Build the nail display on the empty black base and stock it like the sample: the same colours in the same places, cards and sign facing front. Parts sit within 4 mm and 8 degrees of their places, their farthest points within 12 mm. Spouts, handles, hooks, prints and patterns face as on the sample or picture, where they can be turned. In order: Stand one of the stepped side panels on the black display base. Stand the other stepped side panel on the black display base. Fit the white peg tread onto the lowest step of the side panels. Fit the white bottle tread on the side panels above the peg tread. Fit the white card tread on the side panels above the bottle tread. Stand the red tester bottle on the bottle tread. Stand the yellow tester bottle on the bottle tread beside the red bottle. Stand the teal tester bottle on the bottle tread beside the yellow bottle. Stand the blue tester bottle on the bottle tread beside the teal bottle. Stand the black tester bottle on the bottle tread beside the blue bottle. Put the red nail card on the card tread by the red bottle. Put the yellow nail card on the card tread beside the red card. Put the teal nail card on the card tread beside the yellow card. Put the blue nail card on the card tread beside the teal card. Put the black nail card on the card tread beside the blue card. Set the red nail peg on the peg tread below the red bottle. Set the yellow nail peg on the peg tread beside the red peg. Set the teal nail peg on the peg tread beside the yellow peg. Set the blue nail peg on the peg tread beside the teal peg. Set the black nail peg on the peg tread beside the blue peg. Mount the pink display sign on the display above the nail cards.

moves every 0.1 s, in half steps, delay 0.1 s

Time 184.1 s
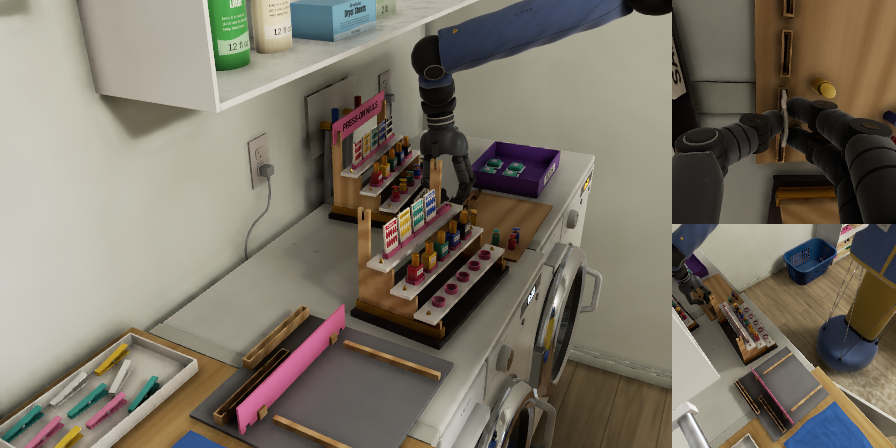C527 R562659589513599491585484449000t500489677i515511678m485512678e642533541

R511442483
R517442470e528460506
R529438451501502503500e553446517
R538430433501504503500e572446524
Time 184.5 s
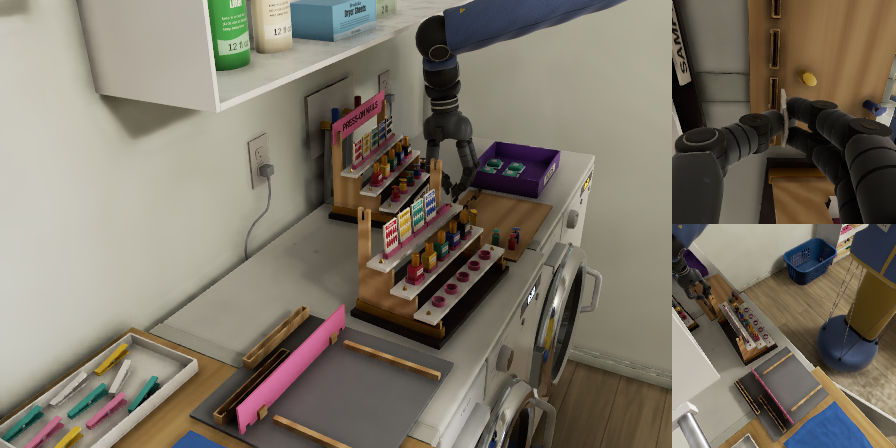C527 R564649586513599492585485449000t500489677i515511678m485512678e647526543

R544422416501504503500e580450525
R541418406501504503500e579448518
R534416402501504503500e564452511
R521420397501504503500e548456503
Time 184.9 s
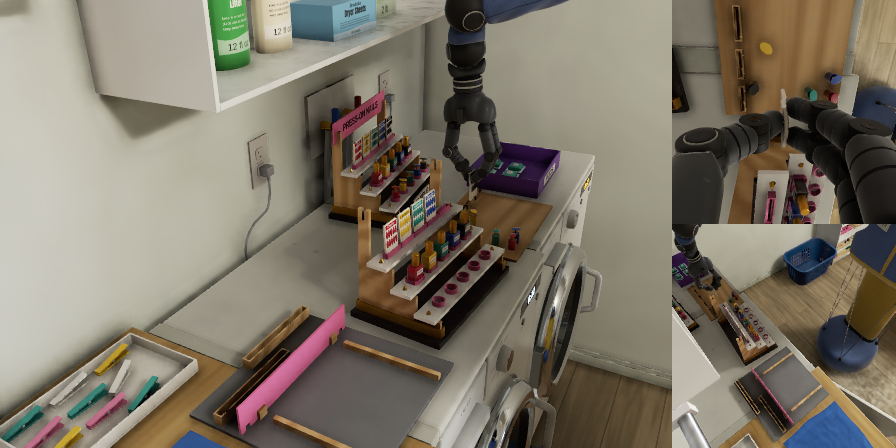C527 R573631568509599494584489446000t500489677i515511678m485512678e669509549

R494432395501504503500
R463448399499506502500
R426482422499506502500
R405514450501504503500
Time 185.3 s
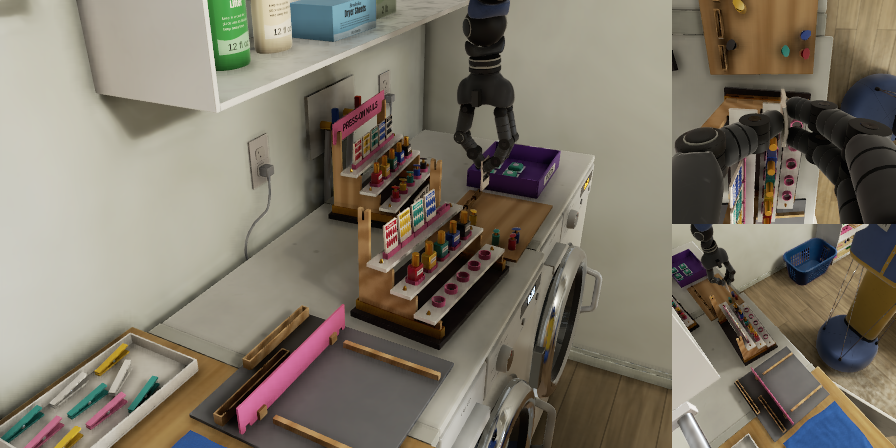C527 R569619547506600495582492443000t500489677i515511678m485512678e667504546

R411528476501502503500e415524471
R431526492501502503500e434522476
R460514498
R484506498
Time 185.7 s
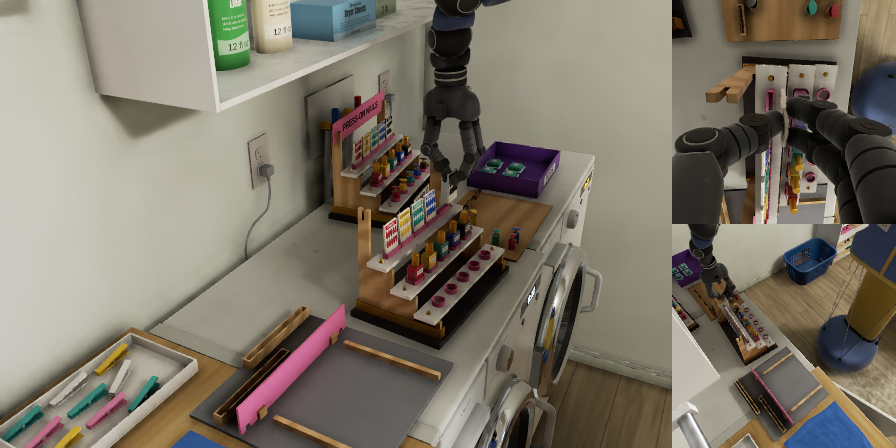C527 R553624544505600496581493442000t500489677i515511678m485512678e655507541

R496498499
R500498496
hold
hold
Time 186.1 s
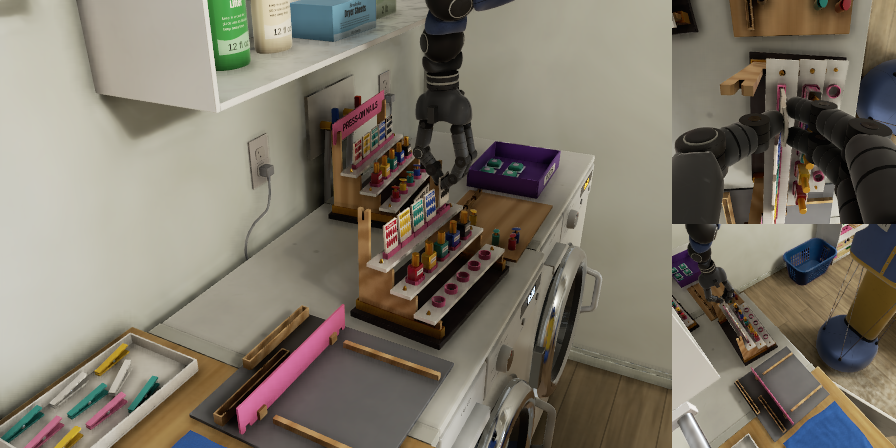C527 R551625544505600496581494442000t500489677i515511678m485512678e653508540

hold
R501498498499502502500
R501500498499504502500
R501504496
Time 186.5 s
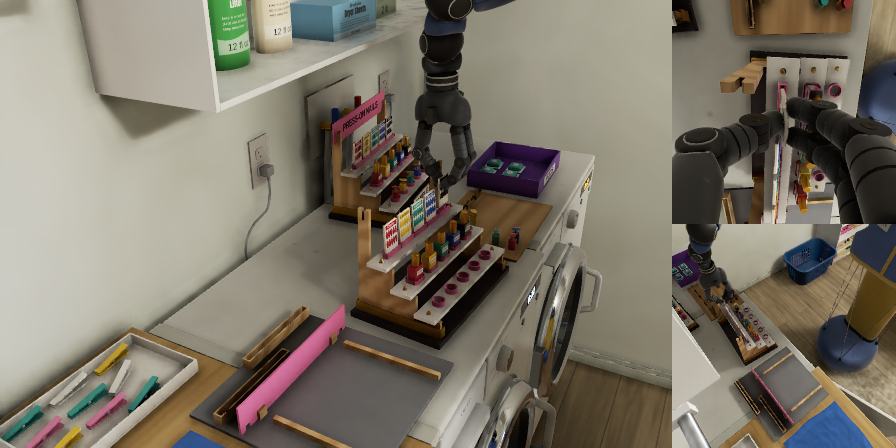C527 R550625544504600496580494441000t500489677i515511678m485512678e653509541

R501506496499502502500
R500508496
R501508498
R499508497
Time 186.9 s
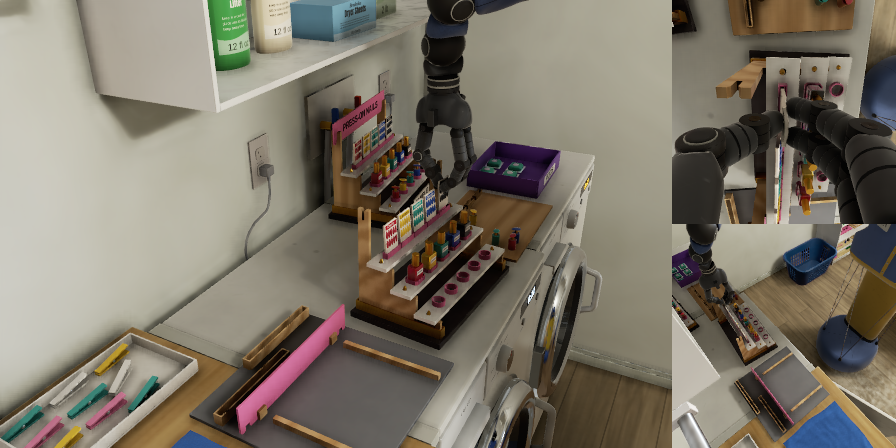C527 R550627543503600495580495440000t500489677i515511678m485512678e654510542

R499508497
R499508497
hold
R499500497t500501500i500499500
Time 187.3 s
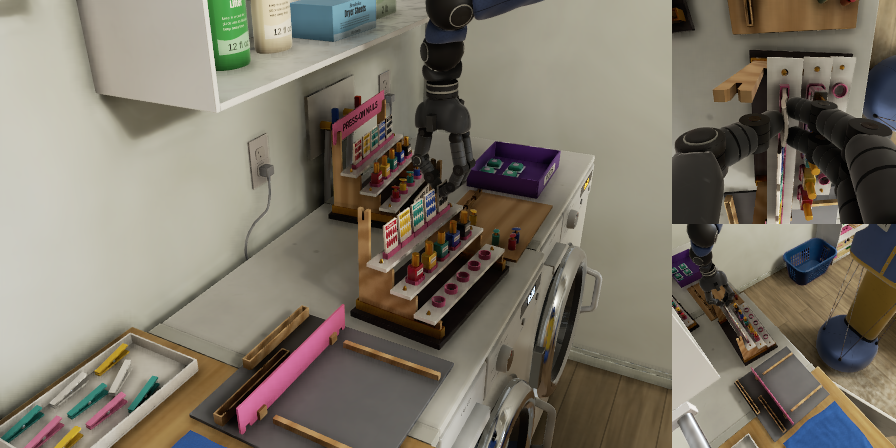C527 R550630544503600495580495440000t500489677i515511678m485512678e653511542

Rt500501500i500499500m500499500
R501500496t500499500i500501500m500501500
Rt500497500i500503500m500503500
Rt500496500i500504500m500504500
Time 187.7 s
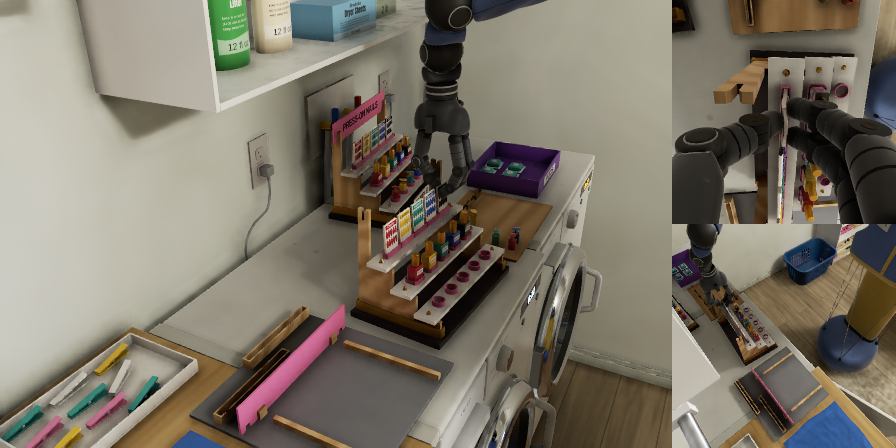C527 R550630544503600495580495440001t500488677i515511679m485512678e653511542

Rt500493500i500507500m500507500
Rt500494500m500504500
hold
hold
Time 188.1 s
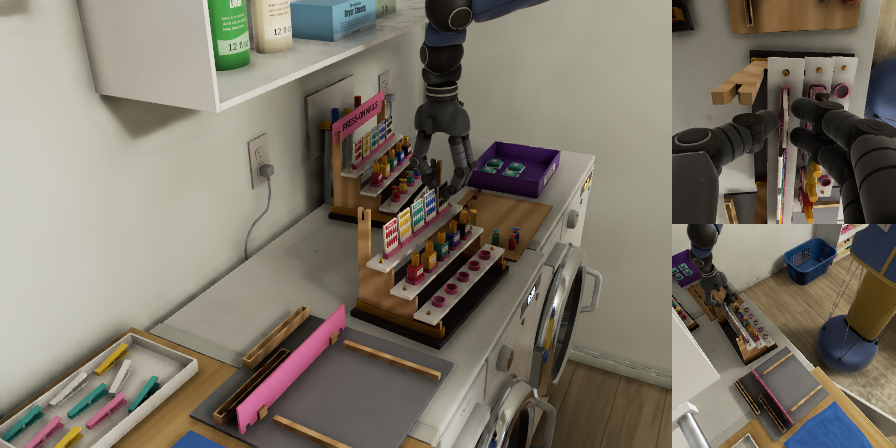C527 R550630544503600495580495440013t500482677i515517678m485518678e653512542

R501488498
R501480498
R501464496
R504452495t500497500i500503500m500503500
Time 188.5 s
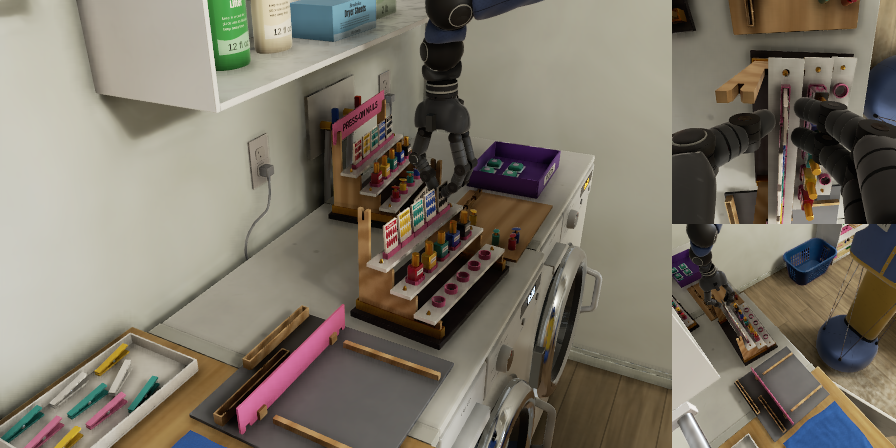C527 R550629544503600495580495440016t500480677i515518679m485518678e653511542

R520454492503498499500t500494500i500505500m500506500
R540468491503494499500
R569490491504486500500e553484519
R595512492507482498500e573490529
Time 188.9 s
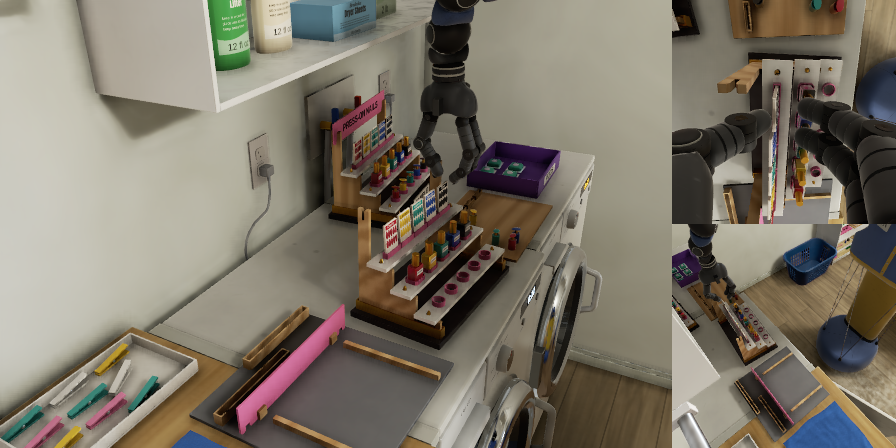C527 R555620543503600497582496442025t500475677i515523679m485523678e662505544

R610536496511478500500e582506537
R611556505511476500500e582518539
R599578515508476501500e570532536
R581592523508476501500e554544533
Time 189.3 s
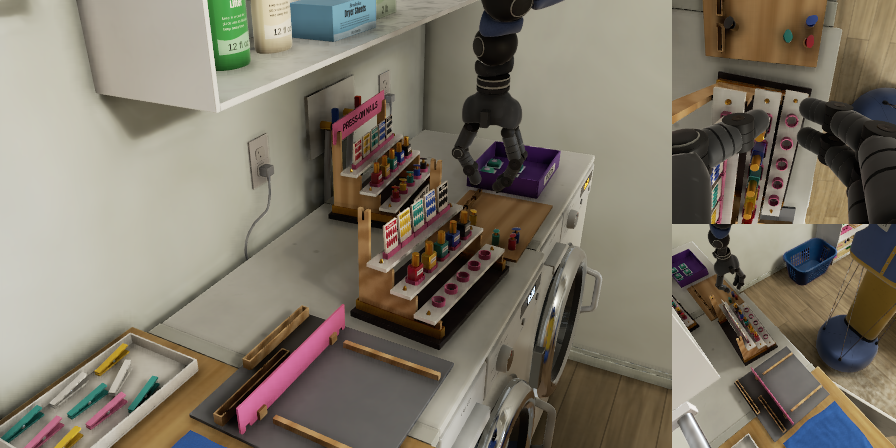C527 R575628543503600504589499454027t500474677i515523679m485524678e676505549

R561604531510476502500e536554528
R544604536510478502500
R531590533508482501500e522574527
R518570526508486503500e526586529
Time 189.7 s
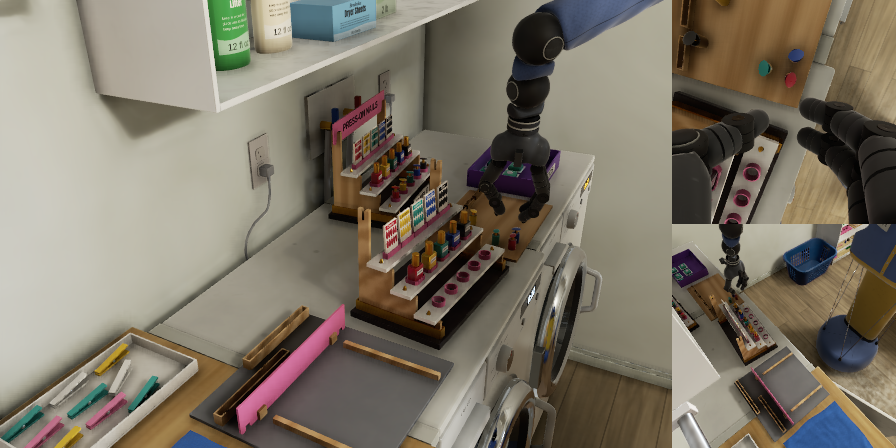C527 R590652551500599512596503472027t500474677i515523679m485524678e686519557

R511542517506490502500e522568521
R505518508e515540512
R500502500e504522506
Re501510503
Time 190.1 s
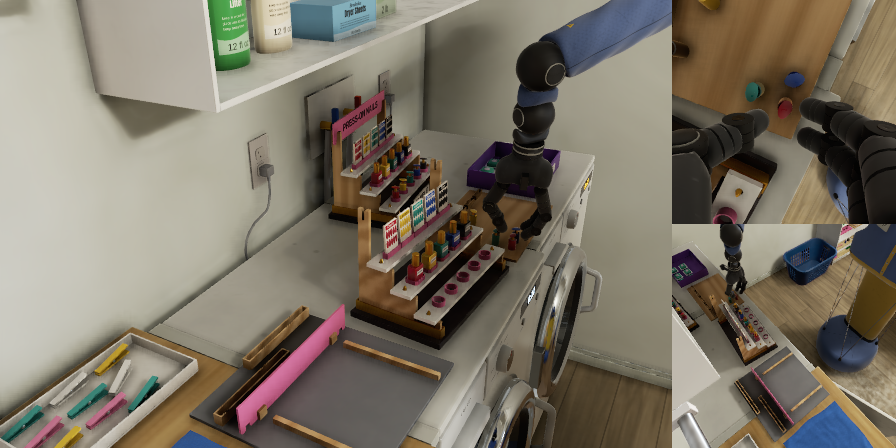C527 R592661555499599514597505478027t500474677i515523679m485524678e689527559

hold
hold
hold
hold
R501504498500502500500
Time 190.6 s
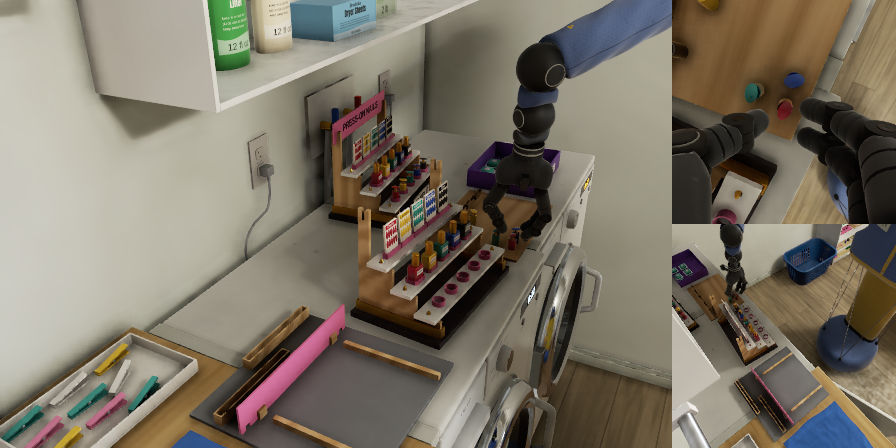C527 R592661555498599514597505478027t500474677i515523679m485524678e689528560

R499512497500504500500
R499518497500504500500
R501522496e498534506
R501522496e504540508
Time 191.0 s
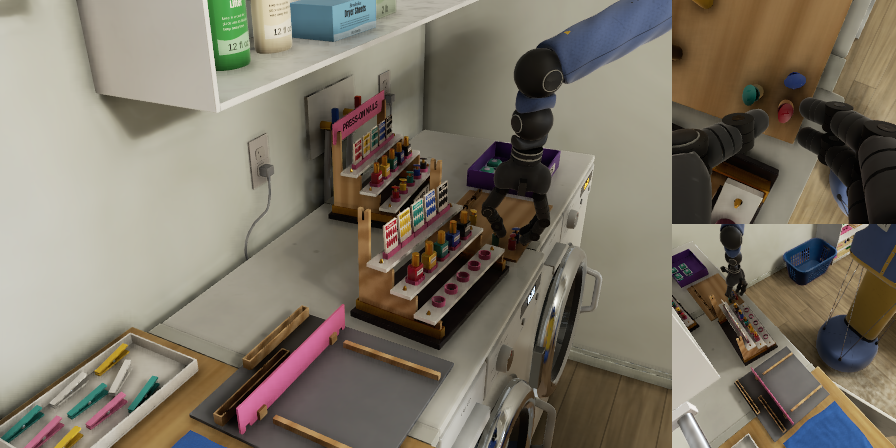C527 R591664555499599514597505476027t500474677i515523679m485524678e688530560

R503520499t500505500i500494500m500495500e506534507
R501510498t500506500m500494500e503520503
R501504496t500506500i500494500e499514502
Rt500506500i500493500m500494500
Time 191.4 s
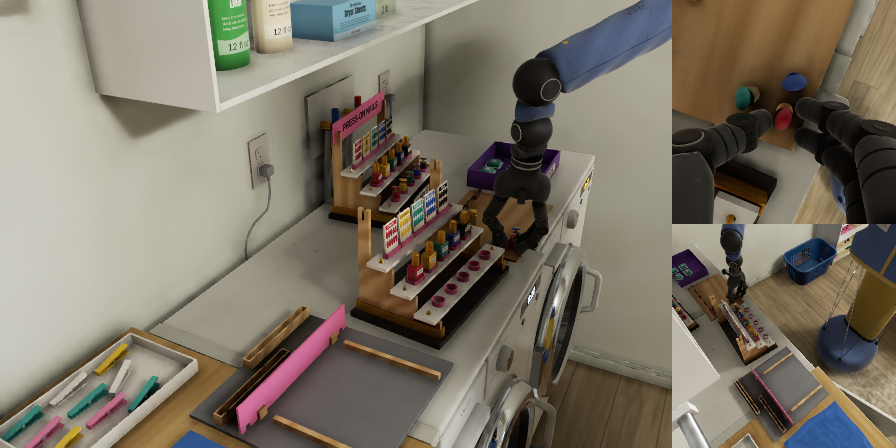C527 R592668555499599514597505476017t500480677i515518679m485519678e688536561

R499500497t500506500i500494500m500494500
Rt500506500i500493500m500494500
R501500498t500500499i500499499m500494499
Rm500494500
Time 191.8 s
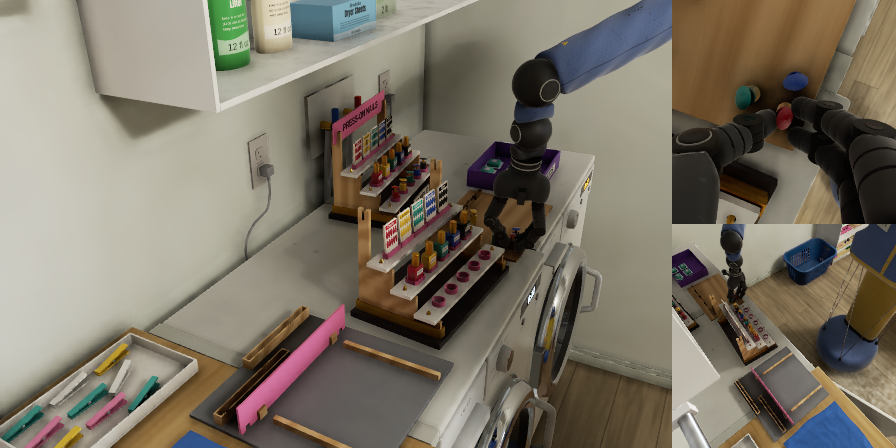C527 R591668555499599514597505475009t500483678i515516680m485513678e688536561

Rm500494500
Rt500502499i500497499m500500499
Rt500505499i500496499m500500499
R501496496
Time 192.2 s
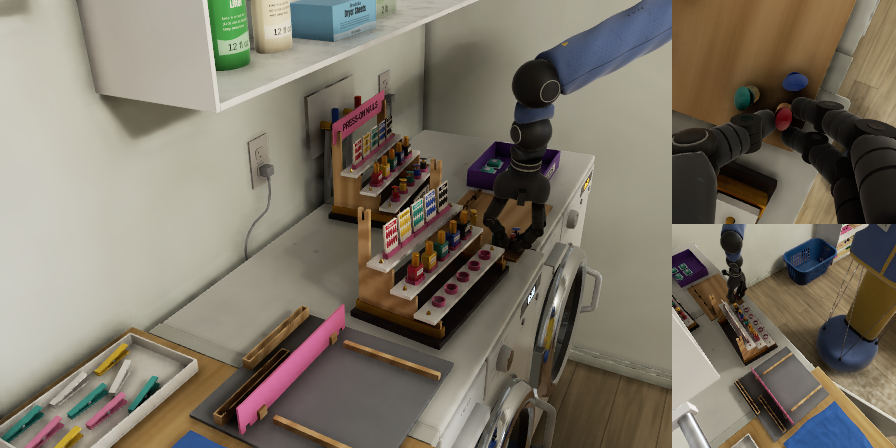C527 R591669555499599514597505475008t500482676i515515678m485509678e688536561

R501488496t500504499i500496499
R500480496
R498474489500496500500
R498468478500488500500
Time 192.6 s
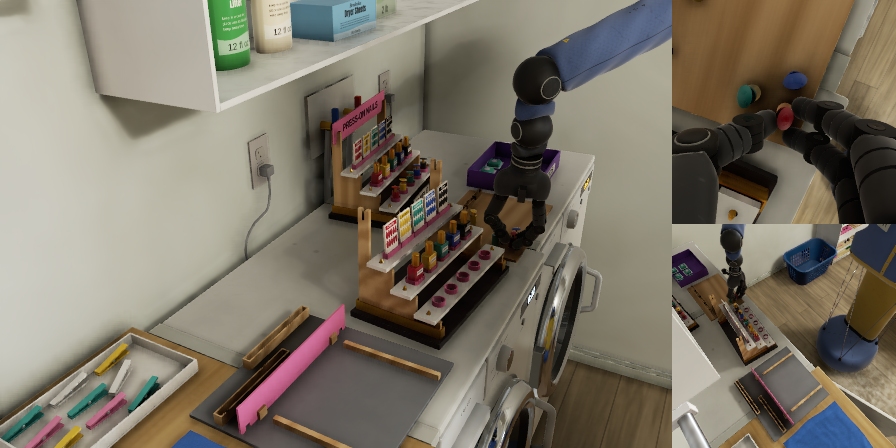C527 R591667555499599514597505476007t500484676i515516679m485509677e689536561

R493454455502474501500
R487440431501460498500
R476428410501450498500e479458488
R468426397501444498500e471454485
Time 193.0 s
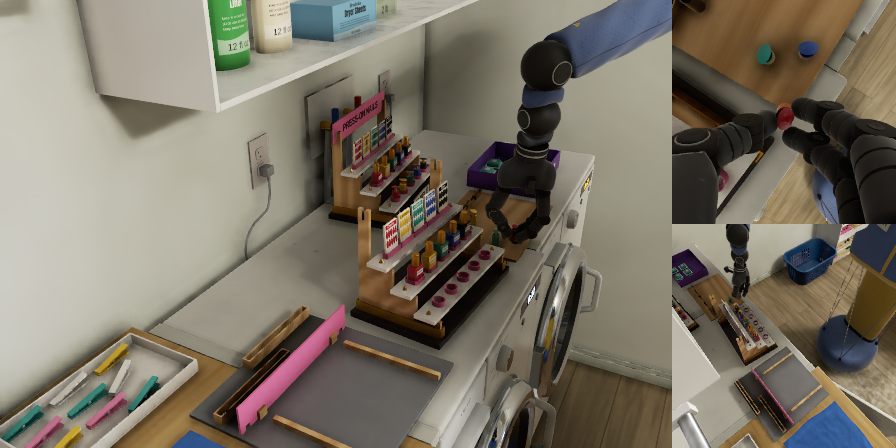C527 R588655541495599514600505503007t500484676i515516679m485509677e688528559

R457430390501440498500e456456480
R449442390501440498500e445462476
R437458387501440498500e431470473
R427472390500440500500e422482469
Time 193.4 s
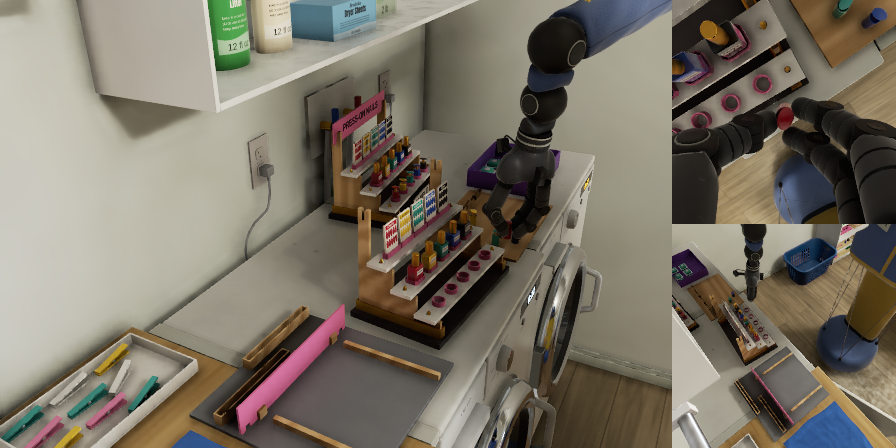C527 R577643518490599512589504545007t500484676i515516679m485509677e675519554

R417490395500438500500e411490463
R412508404500440500500e409502462
R407526412500440500500e404514458
R408538426500444500500
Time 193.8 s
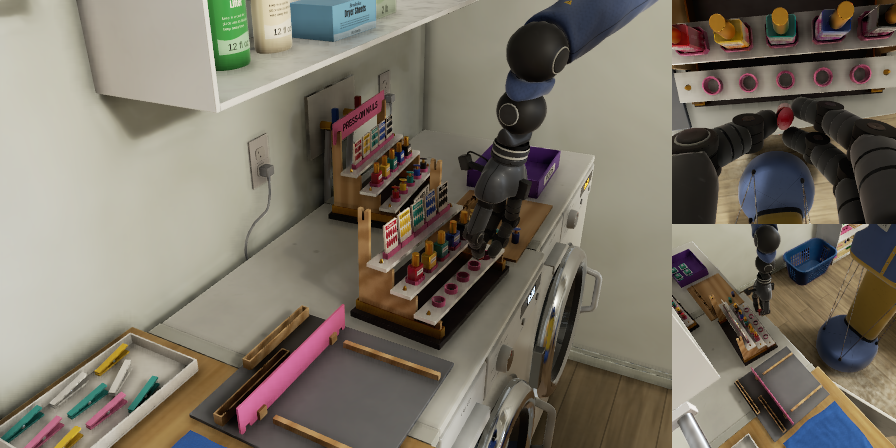C527 R558644498486599507561503579007t500484676i515516679m485509677e655517545

R421542441500452500500
R439534458499462502500
R462522475499476504500
R483510489500488504500
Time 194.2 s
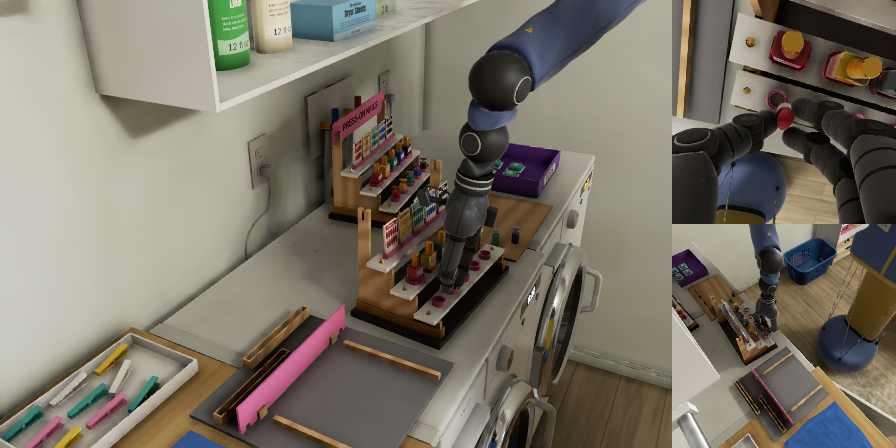C527 R545651489485599503537503593007t500484676i515516679m485509677e643521539

R495502496
R499500497500500500500
hold
R501498498500500500500
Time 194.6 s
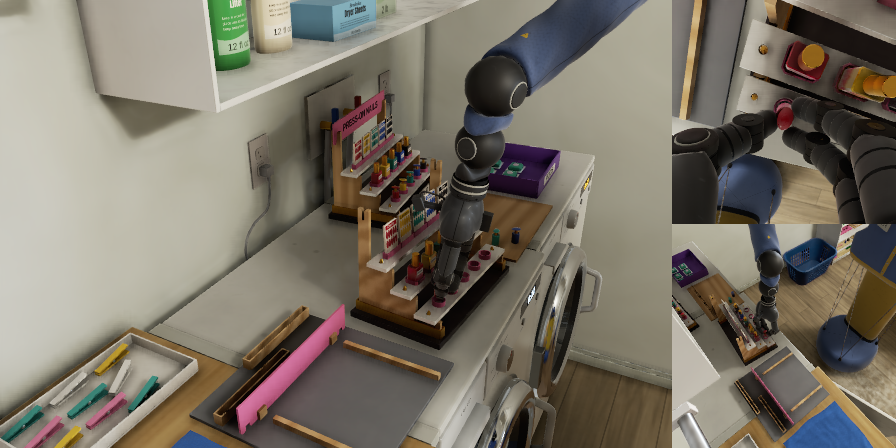C527 R544653488484599503534503594007t500484676i515516679m485509677e641523538

hold
R503498499502498501500
R501502498502496501500
R501504496502496501500
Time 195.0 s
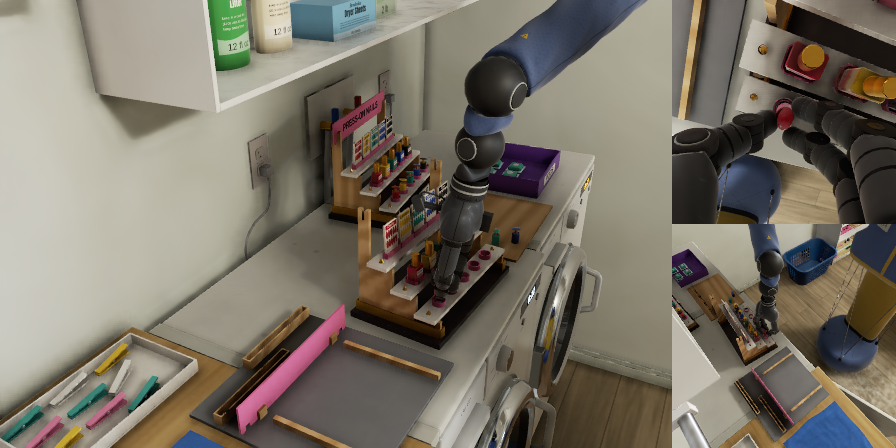C527 R544653488484599503533502594007t500484676i515516679m485509677e641522539

R501506496502496501500
R501508496
R501508496
R503508497
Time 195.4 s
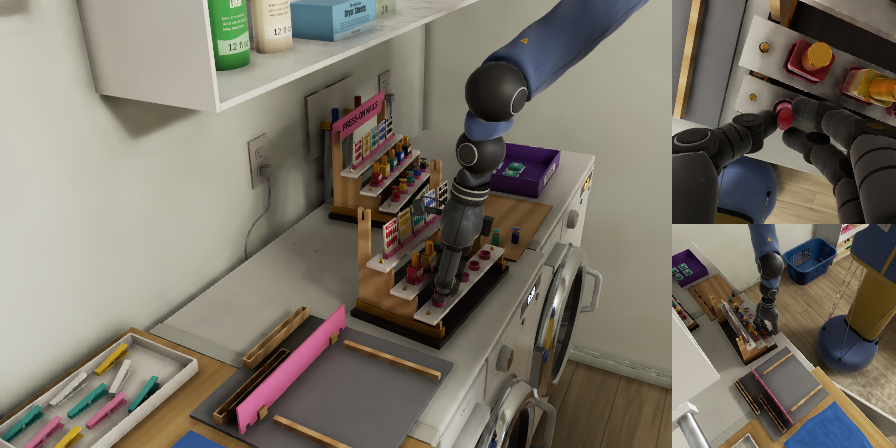C527 R544655488483599503531502595007t500484676i515516679m485509677e641524538

R501506498
R501504498
R501502498t500502499
Rt500501500i500498499
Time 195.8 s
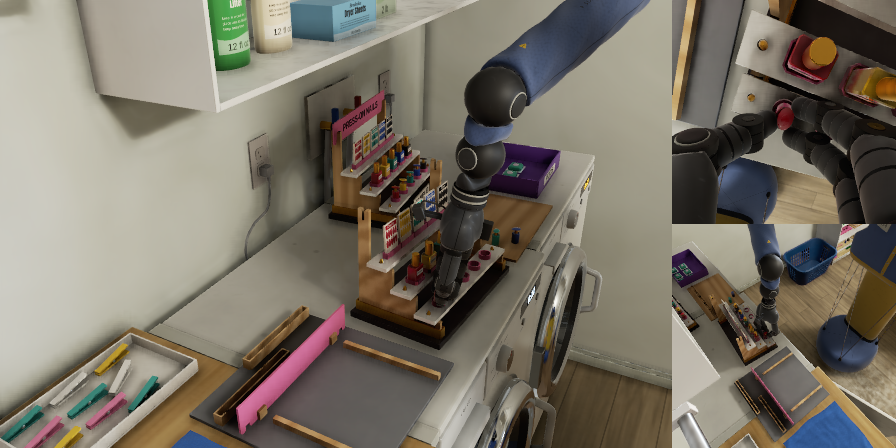C527 R544657488483599503531502595007t500484676i515516679m485509677e640525539

R501500498t500499500i500501500
Rt500498500i500502500m500502500
Rt500497500i500503500m500504500
Rt500496500i500504500m500505500
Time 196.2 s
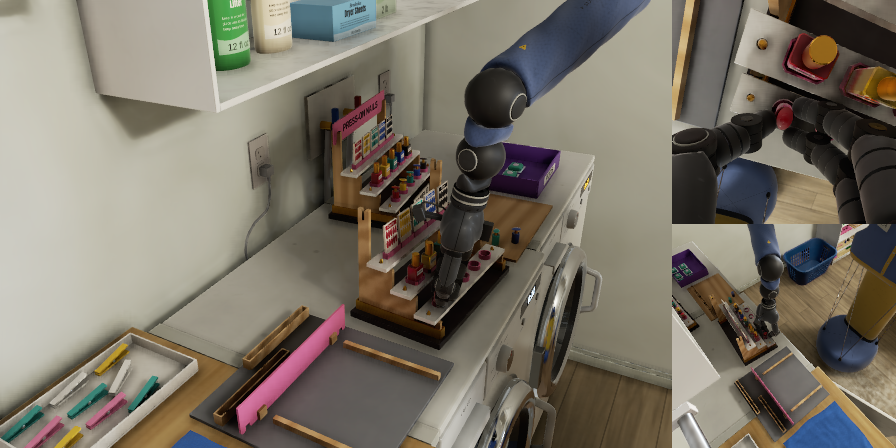C527 R544657488483599503531502595010t500481677i515518679m485511677e640525539

Rt500494500i500506500m500510501
Rt500496500i500504500m500509501
hold
Ri500500499m500504500
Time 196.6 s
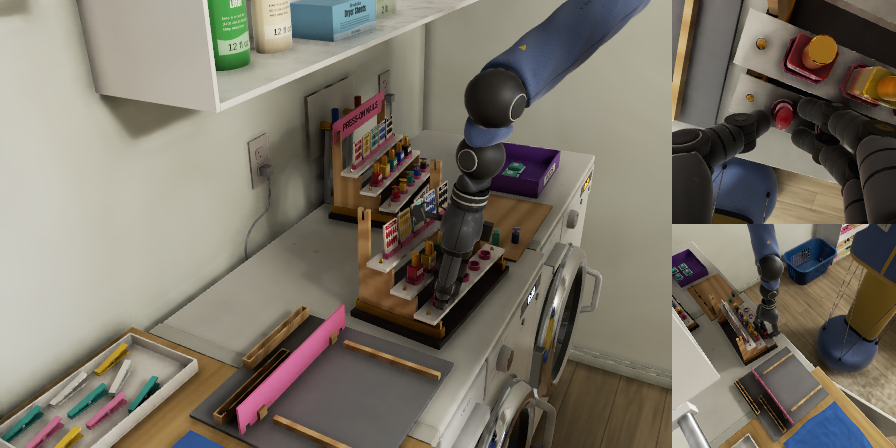C527 R544657488483599503531502595022t500476677i515522679m485519678e641525539

R500492496
R501486496
R503474497
R504460500t500499500i500502500m500502500e509476499
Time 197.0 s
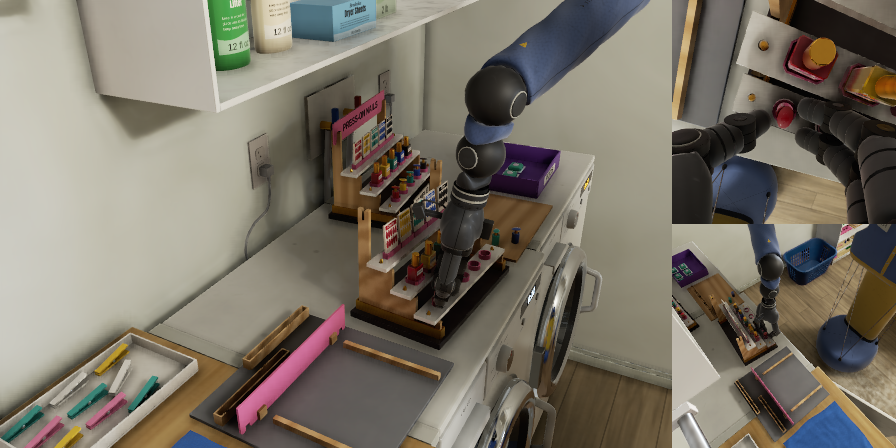C527 R544655488483599503531502595023t500476677i515522678m485522678e641524539

R517456506500502500500t500498500
R536460513500506500500
R557468530500510500500i500501500
R578476544500512500500
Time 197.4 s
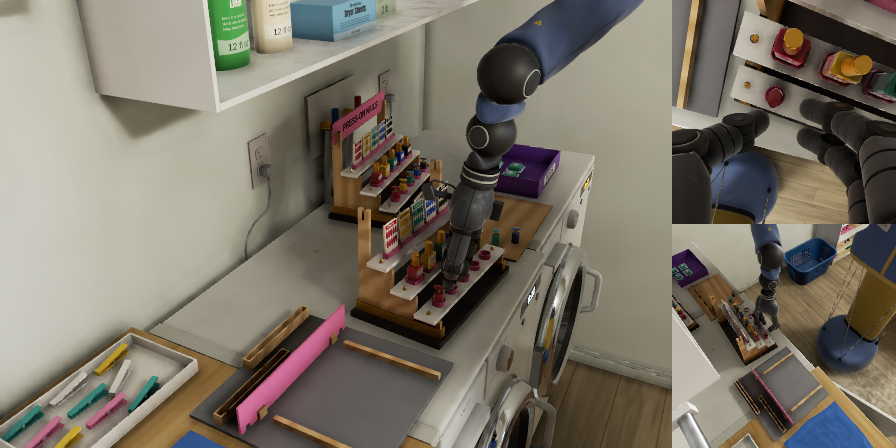C527 R551647492483598504534502594027t500475677i515523678m485524678e649518542

R588480562498514499500
R592484574498514499500e602498546
R584490584499516497500
R574494593499516497500
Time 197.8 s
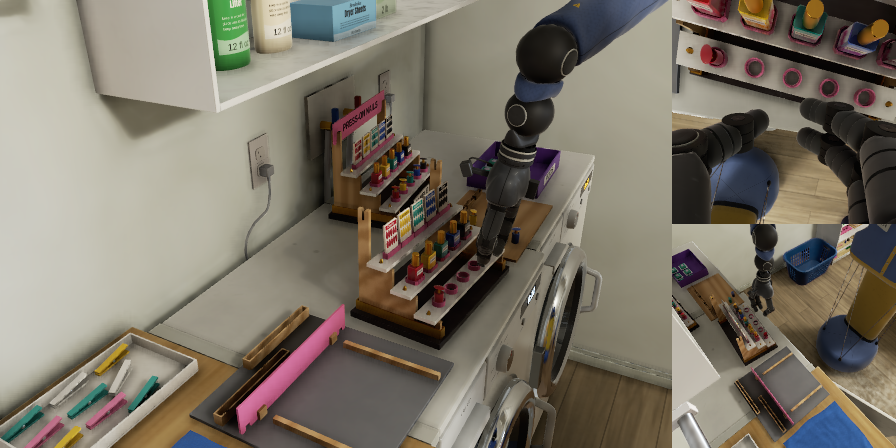C527 R570644508483598505544503590027t500474677i515524678m485524678e671517552

R561502601499516497500
R549506610498516499500e587522530
R537512614500518500500e571518522
R527518617500518500500e556520516
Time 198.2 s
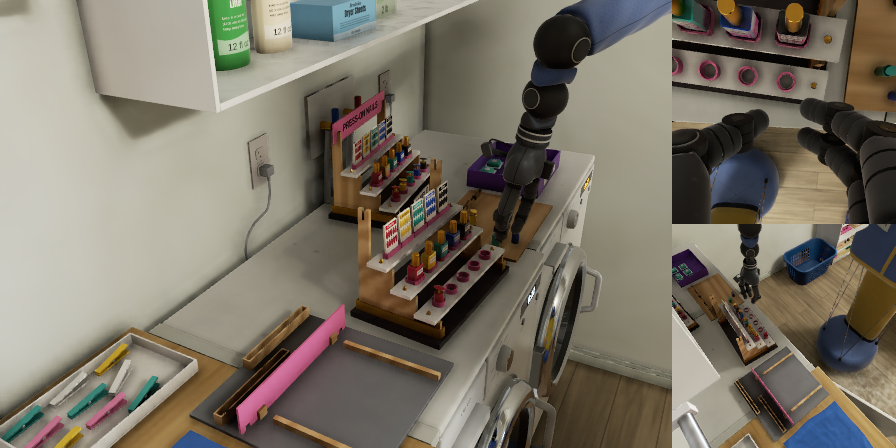C527 R581646531484599505555504584027t500474677i515524678m485524678e690521558

R515522616500516500500
R508524618500516500500
R500526617500516500500
R491530616500516500500
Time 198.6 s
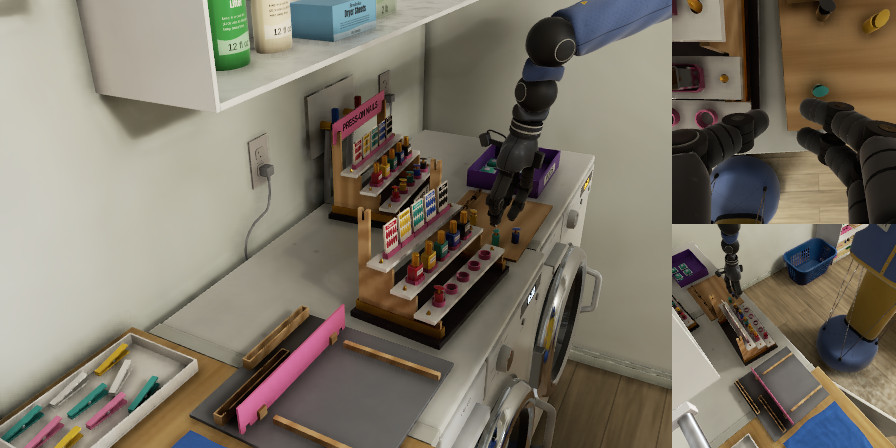C527 R583651557485599505564506576027t500474677i515524678m485524678e696526561

R486530612502516501500
R481530608502516501500e479548505
R481526591502514501500e475548504
R485522571502512501500
